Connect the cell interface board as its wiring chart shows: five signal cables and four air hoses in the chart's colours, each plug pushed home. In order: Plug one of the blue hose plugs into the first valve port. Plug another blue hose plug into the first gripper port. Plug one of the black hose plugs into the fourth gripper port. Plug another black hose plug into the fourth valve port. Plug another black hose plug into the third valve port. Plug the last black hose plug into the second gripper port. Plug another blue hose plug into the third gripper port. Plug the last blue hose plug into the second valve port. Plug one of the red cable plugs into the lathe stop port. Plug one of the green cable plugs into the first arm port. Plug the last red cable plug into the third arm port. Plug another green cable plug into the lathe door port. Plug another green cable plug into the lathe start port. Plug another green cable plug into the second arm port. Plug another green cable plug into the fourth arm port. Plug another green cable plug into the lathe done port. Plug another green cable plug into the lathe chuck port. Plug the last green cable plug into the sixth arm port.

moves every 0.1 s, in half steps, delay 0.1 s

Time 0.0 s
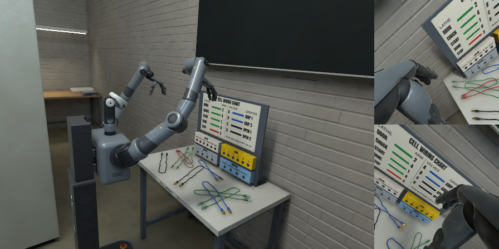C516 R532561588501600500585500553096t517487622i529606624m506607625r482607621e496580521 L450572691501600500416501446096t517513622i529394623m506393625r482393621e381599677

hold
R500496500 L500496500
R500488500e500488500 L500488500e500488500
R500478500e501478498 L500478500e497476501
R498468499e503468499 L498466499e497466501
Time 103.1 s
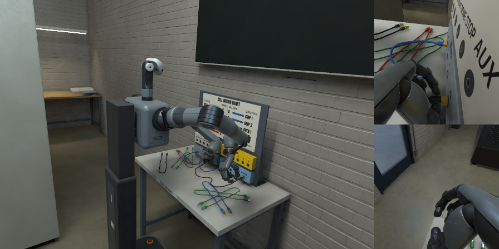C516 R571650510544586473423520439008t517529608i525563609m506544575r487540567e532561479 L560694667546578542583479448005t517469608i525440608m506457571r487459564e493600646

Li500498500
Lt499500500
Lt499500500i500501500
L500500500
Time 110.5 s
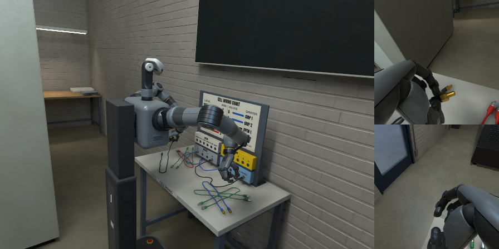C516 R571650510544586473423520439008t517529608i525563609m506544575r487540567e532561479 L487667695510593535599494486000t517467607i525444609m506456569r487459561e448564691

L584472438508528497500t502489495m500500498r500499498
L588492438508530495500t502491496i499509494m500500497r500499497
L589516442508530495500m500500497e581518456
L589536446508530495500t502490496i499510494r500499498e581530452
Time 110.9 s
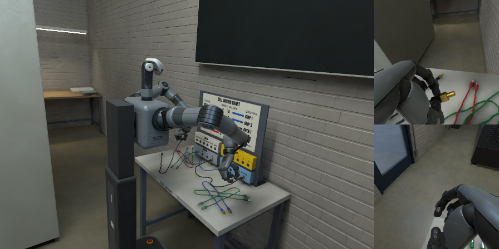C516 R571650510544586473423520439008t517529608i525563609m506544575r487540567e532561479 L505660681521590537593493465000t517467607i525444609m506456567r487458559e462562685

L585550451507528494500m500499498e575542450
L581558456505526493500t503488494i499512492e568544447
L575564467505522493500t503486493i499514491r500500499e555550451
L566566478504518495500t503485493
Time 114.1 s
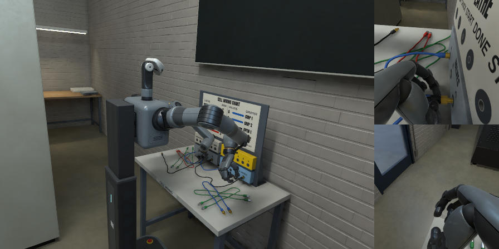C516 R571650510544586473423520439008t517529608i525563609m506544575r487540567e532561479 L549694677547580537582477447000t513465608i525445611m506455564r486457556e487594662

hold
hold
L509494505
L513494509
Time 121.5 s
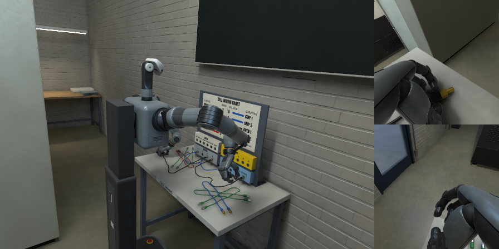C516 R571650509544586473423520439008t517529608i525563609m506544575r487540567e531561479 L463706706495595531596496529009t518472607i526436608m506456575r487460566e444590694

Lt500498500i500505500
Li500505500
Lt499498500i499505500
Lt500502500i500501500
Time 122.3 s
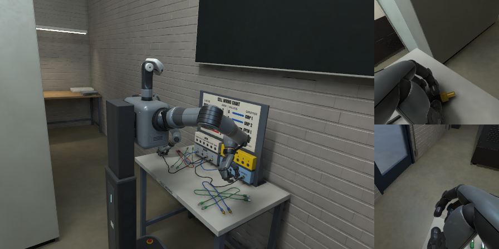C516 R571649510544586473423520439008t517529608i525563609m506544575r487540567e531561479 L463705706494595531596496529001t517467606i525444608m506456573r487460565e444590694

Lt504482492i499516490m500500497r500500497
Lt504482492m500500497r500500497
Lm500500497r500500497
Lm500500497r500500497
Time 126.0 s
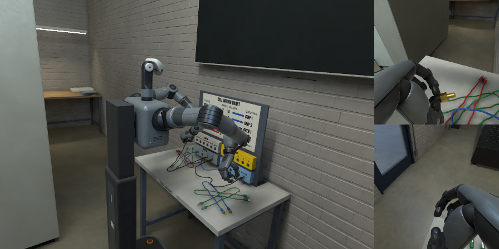C516 R571649510544586473423520439008t517529608i525563609m506544575r487540567e531561479 L513654659515586549598492484000t517466607i525444609m506455562r486457556e478565673

Lm500500501
hold
hold
hold
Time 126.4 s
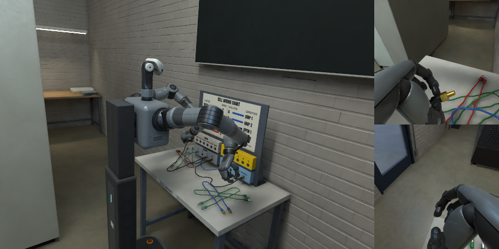C516 R571649510544586473423520439008t517529608i525563609m506544575r487540567e531561479 L514654659515586549598492484001t518467607i525444609m506455563r486457556e478565673

hold
hold
B500500496
B500500486
B500500471
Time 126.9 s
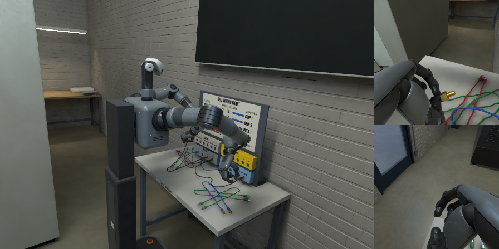C516 R571649509544586472423520439008t517529608i525563609m506544575r487540567e531561478 L514654659515586549598492484001t518467607i525445609m506455563r486457556e478565673

L501498496 B500500456
R500500494 L502498494 B500500444
B500500435
R497500497 B500500430
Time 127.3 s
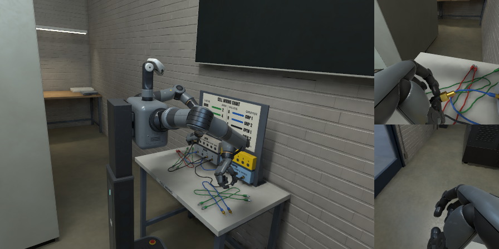C516 R562649491539586466415520451008t517529608i525563609m506544575r487540567e520561468 L527654647522586546595492470001t518467607i525445609m506455563r486457556e490565668

L500500500 B500500428
B500500428
B500500431
B500500438
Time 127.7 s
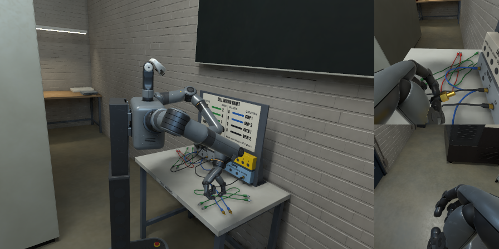C516 R542649467531586459407520470008t517529608i525563609m506544575r487540567e497561453 L542654627531586540586492450001t518467607i525444609m506455563r486457556e511565655

B500500448
R501500503 B500500461
L499500504 B500500475
B500500490
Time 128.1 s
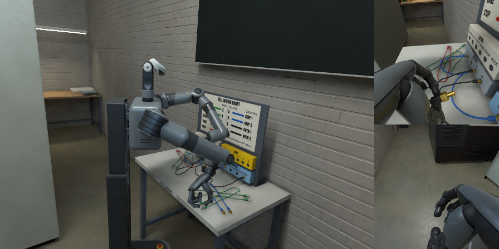C516 R527650453525586455403520484008t517529608i525563609m506544575r487540567e478561446 L550654611537586536578492438001t518467607i525445609m506455563r486457556e524565642

R502498505 L500500506
L499500504
hold
hold
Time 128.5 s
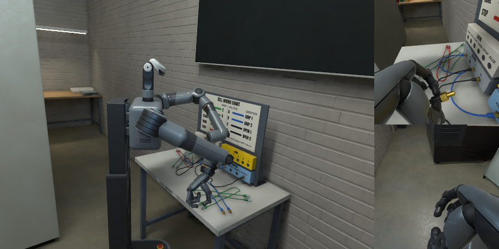C516 R526649453525586455403520485008t517529608i525563609m506544575r487540567e476561445 L550654611537586535578492438001t518467607i525444609m506455563r486457556e526565641

hold
hold
R500500500
hold
hold
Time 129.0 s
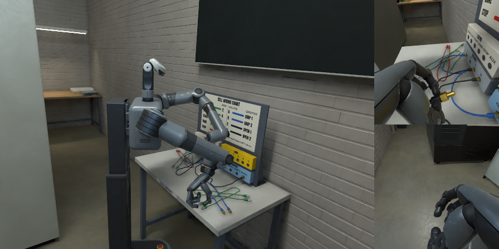C516 R526649452525586455403520485008t517529608i525563609m506544575r487540567e476561445 L550654611537586535578492438001t518467607i525444609m506455563r486457556e526565641

hold
hold
L518516503
L537536504
L554554506
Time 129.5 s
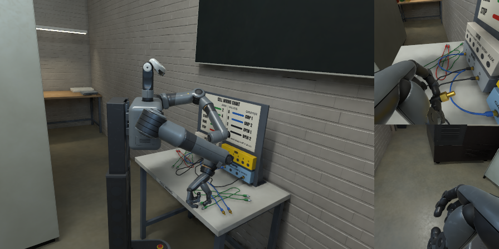C516 R526649452525586455403520485008t517529608i525563609m506544575r487540567e476561445 L552656611537586535578492438001t518467607i525444609m506455563r486457556e526566640

L565564508t502492497i499509494
L567568509t502490496i499510493r500500501
L561566508499502497500t502488494i499512491
L552562509t503486493i499514490
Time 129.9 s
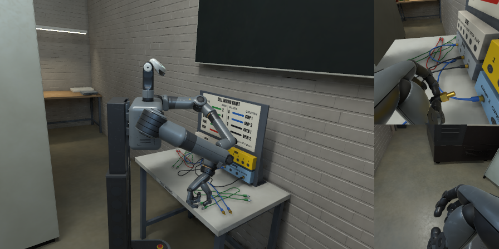C516 R526650452525586455403520485008t517529608i525563609m506544575r487540567e476561445 L566670613537586535578492438001t517467607i525445609m506455563r486457556e528577634

L544560513t504484492i499515489
L537558514t504482491i499517488
L530556516
L528552517
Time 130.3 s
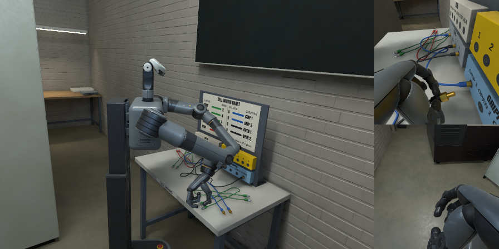C516 R526649452525586455403520485008t517529608i525563609m506544575r487540567e476561445 L576683615537586535578492438000t517467607i525445609m506455563r486457557e529589628

L523550518i499517487
L518542513
L515532510
L509518505
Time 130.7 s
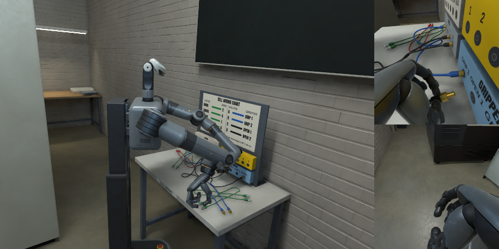C516 R526649452525586455403520485008t517529608i525563609m506544575r487540567e476561445 L581694619537586535578491438000t517466607i525444609m506455563r486457557e527599624

Lt504484492i499516489
Lt503489495i499512492m500500499r500500499
Lt502493497i499508495
hold
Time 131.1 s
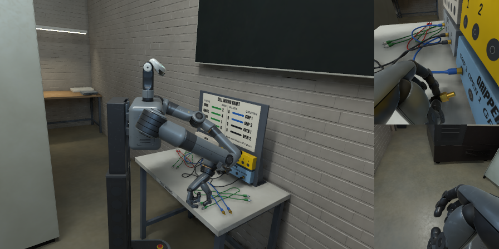C516 R526650452525586455403520485008t517529608i525563609m506544575r487540567e476561445 L581695619538586535578491437000t517467607i525445609m506455563r486457556e526601623

hold
L499498502m500500501
hold
L499500502
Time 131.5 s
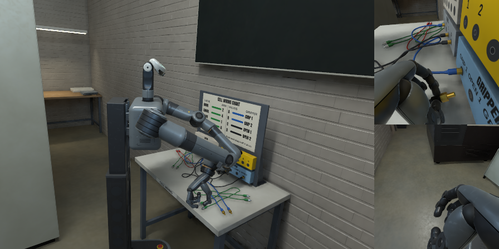C516 R526650452525586455403520485008t517529608i525563609m506544575r487540567e476561445 L581695620538586535577491437001t517467607i525444609m506455563r486457556e526601623

hold
hold
hold
L510504508500502500500
L520510514500504500500
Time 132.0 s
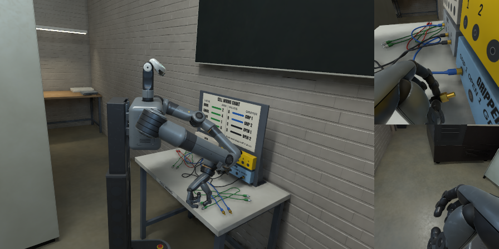C516 R526650452525586455403520485008t517529608i525563609m506544575r487540567e476561445 L581695620538586535577491437001t517467607i525444609m506455563r486457556e526601623

L523512518500504500500
L521510517498504499500
L518502513
L513498509501500498500
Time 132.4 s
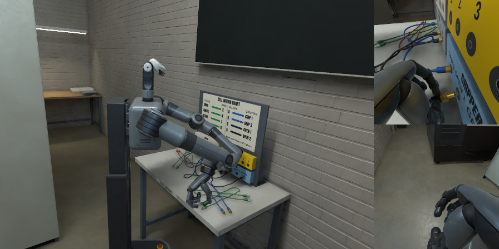C516 R526650452525586455403520485008t517529608i525563609m506544575r487540567e476561445 L586697624539586533575491435001t517467607i525444609m506455563r486457556e525604621

L509494505500494494500
L503492503501488487500
L503488503499486485500t503491496i499510493r500500501
L505486504499486485500t504489495i499511492
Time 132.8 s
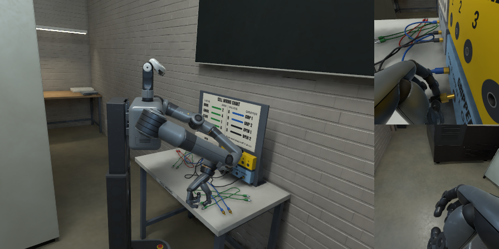C516 R526650452525586455403520485008t517529608i525563609m506544575r487540567e476561445 L587696624542584535578486439001t516467607i525444609m506455563r486457556e525605621

L505482504499486485500t505487493i499513490
L505482504499486485500t505485492i499515489
L503486503500492489500t505481490i499518488
Lt505480489i498519487
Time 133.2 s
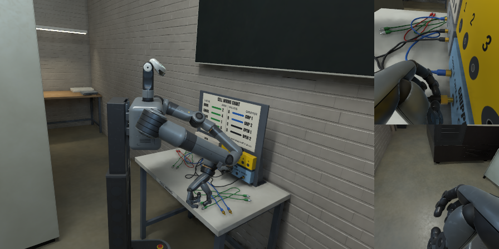C516 R526650452524586455403520485008t517529608i525563609m506544575r487540567e476561445 L588694624546580539582478447000t515467608i525445609m506455563r486457557e526602624

hold
L504492501501498498500t507479488i499520486
hold
hold
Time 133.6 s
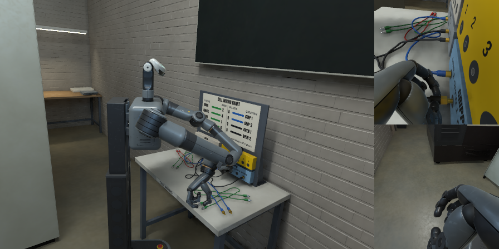C516 R526649452525586455403520485008t517529608i525563609m506544575r487540567e476561445 L588694624547579539582477448000t513466608i525445610m506455563r486457557e526601624

L509494505
L513494509
L517494511
L519494512
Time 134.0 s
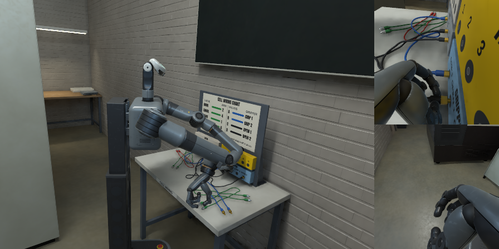C516 R526649452525586455403520485008t517529608i525563609m506544575r487540567e476561445 L589694625546580539582477448000t513466608i525445610m506455563r486457557e526602624

L522494510
L522494509
Lt507479487i498522484
hold
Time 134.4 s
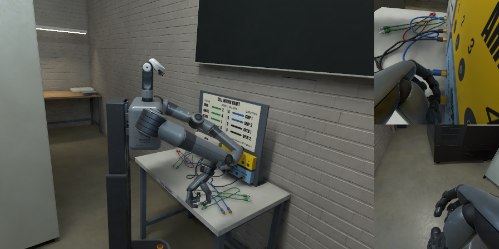C516 R526649452525586455403520485008t517529608i525563609m506544575r487540567e476561445 L590694626546580539583478448000t513465608i525444610m506455563r486457557e525604622

hold
L509496505
L503496503
L497498501
L494498498
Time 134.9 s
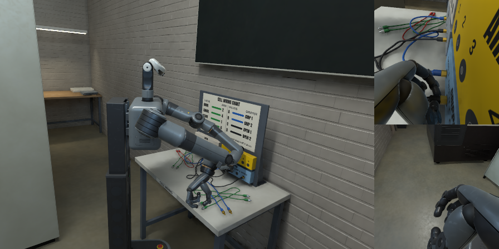C516 R526649452525586455403520485008t517529608i525563609m506544575r487540567e476561445 L590694626547579539582477448000t513465608i525445611m506455563r486457557e526603623

hold
hold
hold
Lt508480488i499519485m500501501
Lt506490494i499509492m500501505r500502504
